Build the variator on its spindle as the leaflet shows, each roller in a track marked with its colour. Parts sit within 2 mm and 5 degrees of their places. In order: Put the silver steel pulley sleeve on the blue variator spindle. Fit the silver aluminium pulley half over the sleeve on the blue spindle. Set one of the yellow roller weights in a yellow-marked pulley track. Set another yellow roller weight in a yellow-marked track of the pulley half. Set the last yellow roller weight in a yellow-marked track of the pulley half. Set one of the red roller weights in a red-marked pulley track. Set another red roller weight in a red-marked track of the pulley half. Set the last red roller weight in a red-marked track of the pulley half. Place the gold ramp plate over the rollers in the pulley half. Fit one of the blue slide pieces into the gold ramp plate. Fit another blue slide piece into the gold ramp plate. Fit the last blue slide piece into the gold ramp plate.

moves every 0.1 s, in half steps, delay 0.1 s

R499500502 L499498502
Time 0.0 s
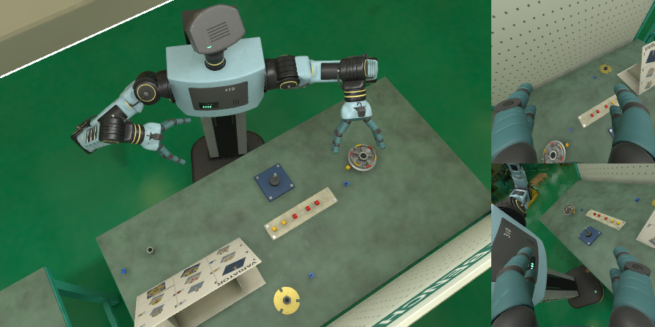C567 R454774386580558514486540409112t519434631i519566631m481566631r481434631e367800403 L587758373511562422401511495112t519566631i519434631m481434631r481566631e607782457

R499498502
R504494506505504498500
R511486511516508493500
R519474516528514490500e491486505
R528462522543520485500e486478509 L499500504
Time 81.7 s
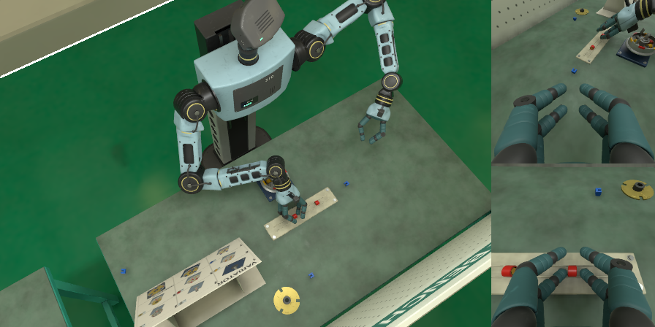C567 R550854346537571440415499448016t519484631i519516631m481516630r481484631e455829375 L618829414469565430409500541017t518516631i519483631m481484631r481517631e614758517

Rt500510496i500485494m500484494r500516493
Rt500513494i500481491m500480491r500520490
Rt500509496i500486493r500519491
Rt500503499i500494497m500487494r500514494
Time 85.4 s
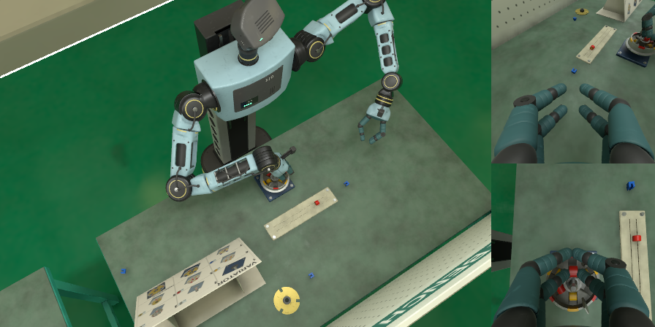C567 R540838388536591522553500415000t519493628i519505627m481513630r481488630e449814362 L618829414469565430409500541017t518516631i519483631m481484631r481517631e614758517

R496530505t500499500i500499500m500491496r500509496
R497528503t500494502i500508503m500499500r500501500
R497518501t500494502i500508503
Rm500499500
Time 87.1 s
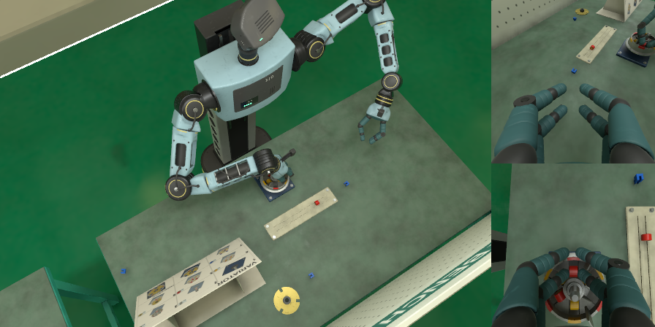C567 R540844389536591523553501415009t519487629i519511629m481514630r481487630e448816364 L618829414469565430409500541017t518516631i519483631m481484631r481517631e614758517

Rr500497501
hold
Rr500499500
hold
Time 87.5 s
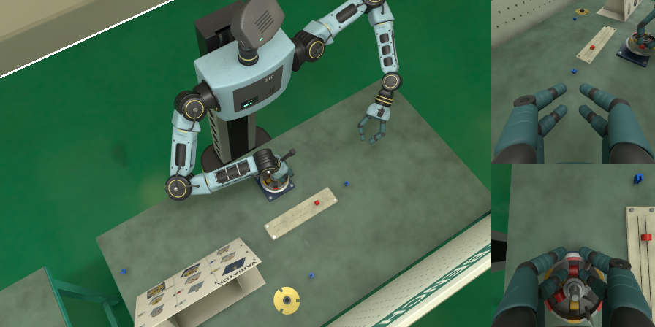C567 R540843389536591523553501415017t519483631i519516631m481516631r481484631e448816364 L618829414469565430409500541017t518516631i519483631m481484631r481517631e614758517

R497492501r500499500 L491500494500496500500t500502500i500499500m500498500r500502500
R497470501 L477506476501488498500e507508494
R498452499 L462508459501480498500e513508484
R496454499 L458508455501478498500e515506478
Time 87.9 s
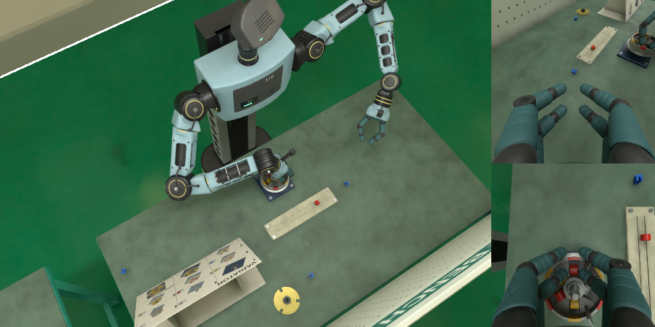C567 R540842389536591523553501415017t519483631i519516631m481516631r481484631e448815363 L617829413470565430408500539019t518518631i519483631m481482631r481518631e614758517

R494464498 L459506458500478500500e517498474
R493474497 L465504463501480498500e517488464
R493478497 L470504467501480498500e516472455
R491480496 L470504467501480498500e514446432
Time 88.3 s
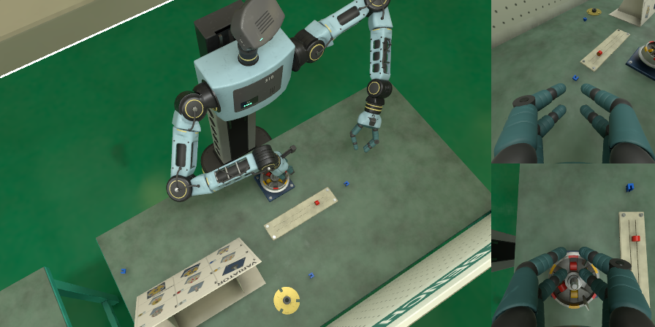C567 R539835388536591523553500415017t519483631i519516631m481517631r481483631e449813362 L611831405480566428404500527020t518518631i519482631m481482631r481519631e617758513

R493480497 L457506468499486502500e518498460
R485480494 L447506460499486504500e524596499
R474482485e492494499 L448508451499480502500e519710527
R460484477e457478496 L457508446501470498500e496774511
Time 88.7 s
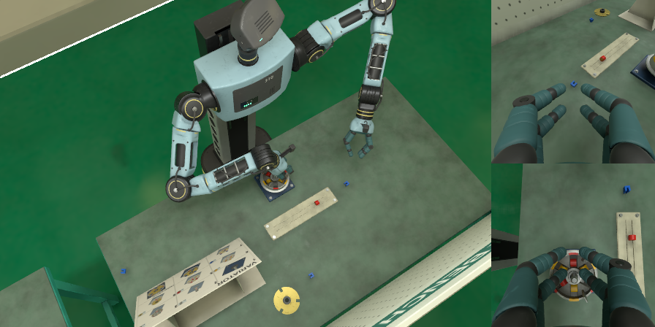C567 R538832388536591523553500415017t519483631i519516631m481517631r481483631e449812361 L605833400486567427402499518020t518518631i519482631m481482631r481519631e620758507

R451486472 L457508442501466498500
R439488465 L446510431501462498500
R415488449500502500500 L422516411503456499500
R392488435503506497500 L403520392505448498500
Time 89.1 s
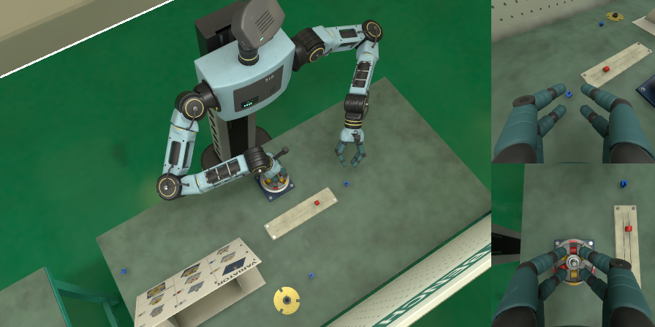C567 R531830383536591522553500415017t519483631i519516631m481517631r481483631e441809361 L599835391499567426400499501020t518519631i519482631m481482631r481519631e618800505

R378490428505512493500 L390522383505442498500
R376492429506518490500 L387522384505442498500e382606294
R378496434508524486500 L394524393503446499500e383562318
R386496440509526484500e386266597 L409528410503454499500e396530355
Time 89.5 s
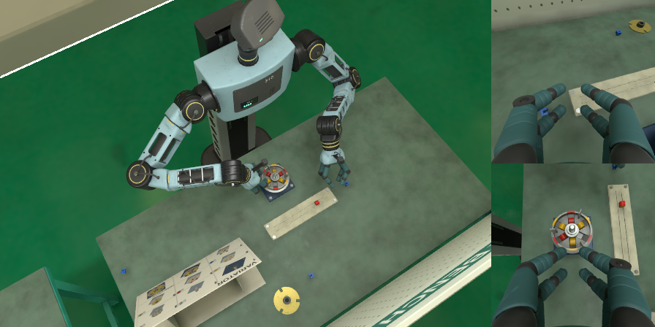C567 R513828372540589523548501412017t519483631i519516631m481517631r481483631e416796368 L584839372521570432405499470020t518519631i519482631m481482631r481519631e602829475

R393496440507528483500e430268601 L438536441501468498500
R396496437506532481500 L463538468
R396498437504536478500 L485530490501494498500
R395498439503538477500
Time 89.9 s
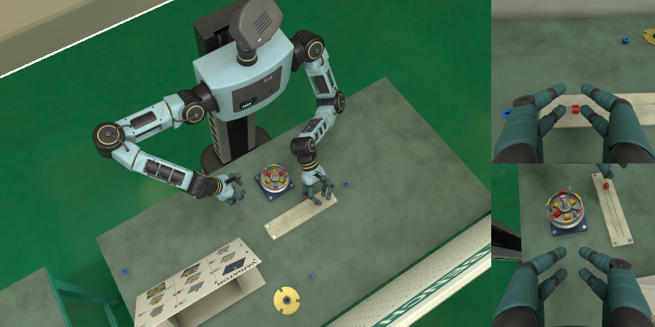C567 R495828362552583520534502406017t519483631i519516631m481517631r481483631e401760384 L572844360535570439413500450020t518519631i519482631m481482631r481519631e588833456

R397500444503536477500
R399502447503534477500
R402504450503534477500e476516561
R406504454500532478500e472534560
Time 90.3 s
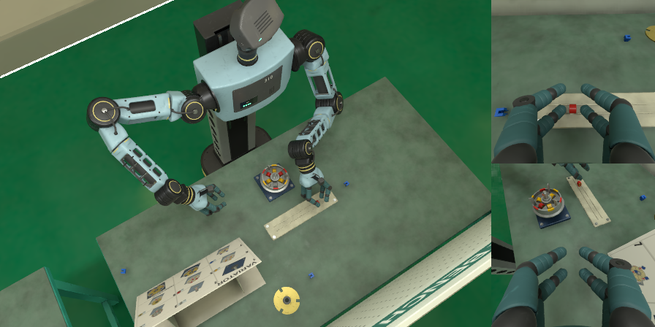C567 R478828352566575510514500401017t519483631i519516631m481517631r481483631e397751398 L571846360536571439414501450020t518519631i519482631m481482631r481519631e587834456

R415504460499530480500e476542551
R429504467500524485500e479542541 L501498503
R456502480500516489500e488530525
R480500492e493518512
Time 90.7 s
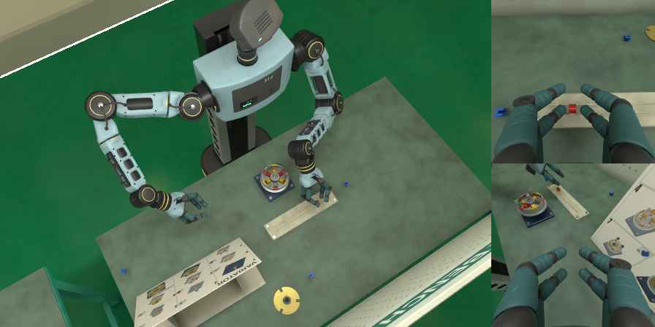C567 R463828344575566497496500400017t519483631i519516631m481517631r481483631e393757407 L571847360536571439414501450020t518519631i519482631m481482631r481519631e587834456

hold
hold
hold
hold
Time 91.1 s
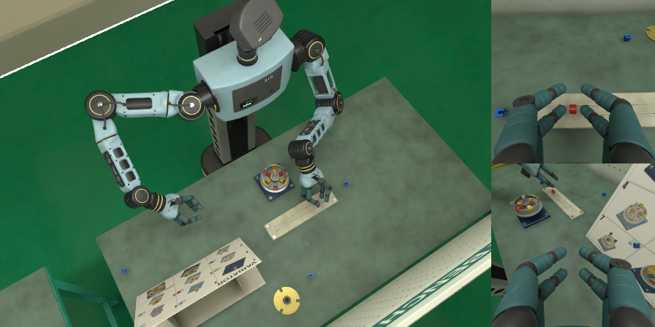C567 R460829342577564495493500400017t519483631i519516631m481517631r481483631e392759409 L572847360536571439414501450020t518519631i519482631m481482631r481519631e587834456

hold
hold
hold
R503498503 L503500503
R505498504 L505500504
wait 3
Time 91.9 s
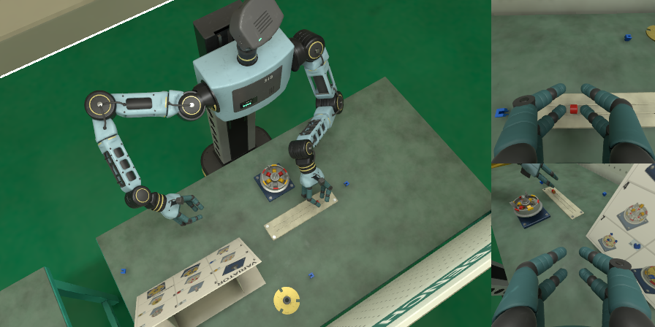C567 R461829342577564495493500400017t519483631i519516631m481517631r481483631e392759409 L572847360536571439414501450020t518519631i519482631m481482631r481519631e587834457

hold
L499516502
L500532500499500502500
L499540502
L499538502
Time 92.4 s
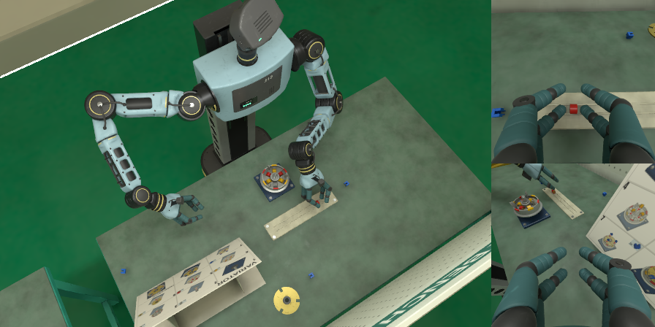C567 R461829342577564495493500400017t519483631i519516631m481517631r481483631e392759409 L572850360536571439414500450020t518519631i519482631m481482631r481519631e587834457

L500526504
hold
hold
hold
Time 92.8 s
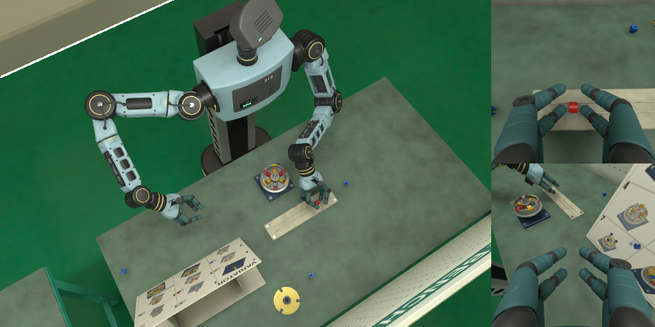C567 R461829342577564495493500400017t519483631i519516631m481517631r481483631e392759409 L572854360535571439414500450020t518519631i519482631m481482631r481519631e586835459

hold
Lt500495500i500504500m500505500r500495500
hold
Li500504500
Lt500497499i500504499m500504499r500496499
Lt500493497i500511496m500510496r500489496
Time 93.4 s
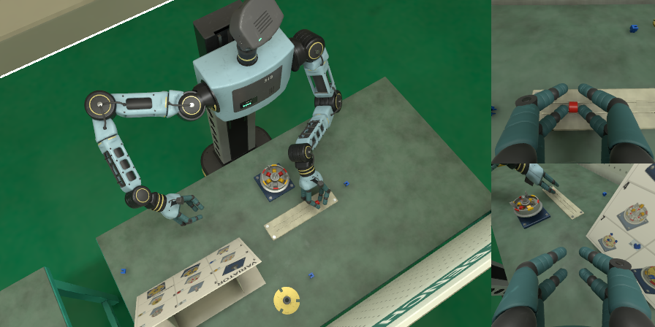C567 R461829342577564495493500400017t519483631i519516631m481517631r481483631e392759409 L572854360535571439414500450012t518514631i519485631m481486631r481515631e586835459

Lt500499500i500501500m500501500r500499500
L499488502t500501501
L497468503500502500500r500500501
L479446509506508502500r500499500e504490478
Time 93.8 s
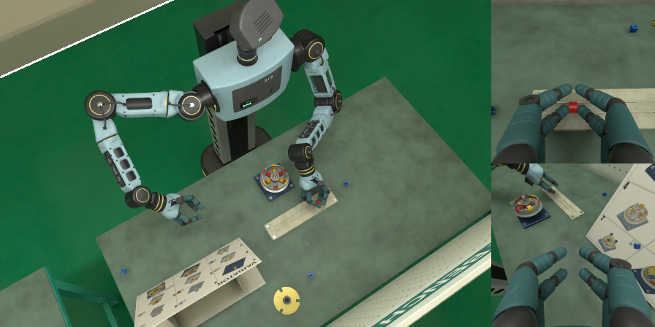C567 R461829342577564495493500400017t519483631i519516631m481517631r481483631e392759409 L572854360535571439414500450005t518511630i519490630m481486631r481514631e586835459

L451432519510518506500m500501500e500488468
L419428530518528509500r500498500
L396432538526538510500
L382440543530542510500m500502500
